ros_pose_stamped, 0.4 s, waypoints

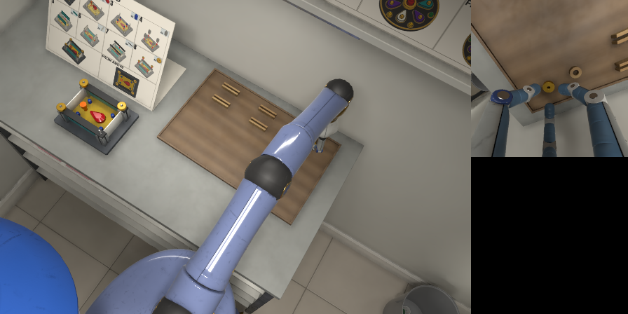R 696 -28 915, 0 0 -100, 83 56 0, 33, tips 0 -25 147, 21 12 147, -21 12 147. Base. Camera 36 -65 2079, 38 16 -91, 53 -84 7
pose: {position: {x: 0.6957, y: -0.0281, z: 0.9145}, orientation: {x: -0.469, y: -0.883, z: -0.001, w: 0.001}}
gripper: {position: 0.0334}
thumb: {thumb_x: 0.0000, thumb_y: -0.0250, thumb_z: 0.1467}
index: {index_x: 0.0213, index_y: 0.0124, index_z: 0.1466}
middle: {middle_x: -0.0212, middle_y: 0.0124, middle_z: 0.1469}
base: {forward: 0.0000, left: 0.0000, turn_left: 0.000}

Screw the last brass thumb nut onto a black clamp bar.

pose: {position: {x: 0.7026, y: -0.0363, z: 0.9009}, orientation: {x: -0.458, y: -0.889, z: -0.004, w: -0.005}}
gripper: {position: 0.0335}
thumb: {thumb_x: 0.0000, thumb_y: -0.0252, thumb_z: 0.1467}
index: {index_x: 0.0212, index_y: 0.0124, index_z: 0.1472}
middle: {middle_x: -0.0214, middle_y: 0.0125, middle_z: 0.1470}
